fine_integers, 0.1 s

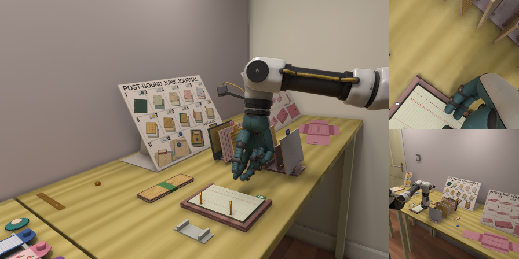R 538 -187 842, 25 72 -64, -21 -61 -77, 15, tips 15 32 124, 24 62 125, 6 62 125, -10 41 63, -22 40 57. Base. Camera 437 377 1092, 33 -91 -25, -94 -32 -5
53842,-18742,84158,-22419,3741,-1811,1518,1482,3167,12431,2356,6168,12530,594,6200,12481,-1005,4111,6333,-2161,3960,5687,0,0,0

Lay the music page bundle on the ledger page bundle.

53859,-19272,87241,-23809,2866,-1553,1507,1504,3124,12433,2353,6198,12532,520,6269,12489,-1004,4078,6475,-2187,4006,5768,-1,5,-1
